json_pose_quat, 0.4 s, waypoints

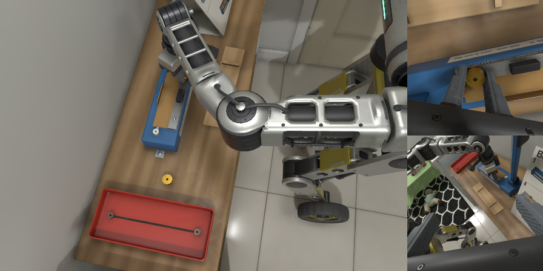R 303 -308 406, 33 79 -52, 83 -50 -23, 110. L 507 -1 70, 0 0 -100, 51 86 0, 25. Base. Camera 351 489 847, 10 -38 -92, -99 -11 -6
{"right": {"position": [0.303, -0.308, 0.406], "rotation": [0.325, -0.785, -0.379, -0.366], "gripper": 0.110}, "left": {"position": [0.507, -0.001, 0.070], "rotation": [0.002, 0.265, 0.964, -0.001], "gripper": 0.025}, "base": [0.000, 0.000, 0.000]}

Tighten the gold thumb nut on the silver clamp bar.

{"left": {"position": [0.507, -0.001, 0.071], "rotation": [0.002, 0.273, 0.962, -0.001], "gripper": 0.040}}
